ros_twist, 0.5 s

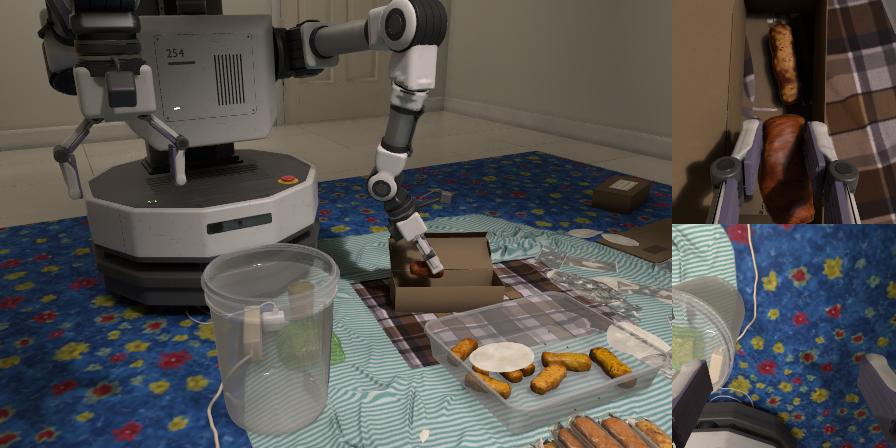R 677 -248 434, 0 0 -100, 0 -100 0, 96. L 431 383 110, 24 46 -85, 90 -44 1, 30. Camera 1297 -309 611, -83 43 -35, 46 89 0

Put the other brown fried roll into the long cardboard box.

right_twist: {linear: {x: 0.000, y: 0.000, z: 0.000}, angular: {x: 0.00, y: 0.00, z: 0.00}}
right_gripper: {position: 0.096}
left_twist: {linear: {x: -0.004, y: 0.001, z: -0.001}, angular: {x: 0.00, y: 0.00, z: 0.00}}
left_gripper: {position: 0.029}
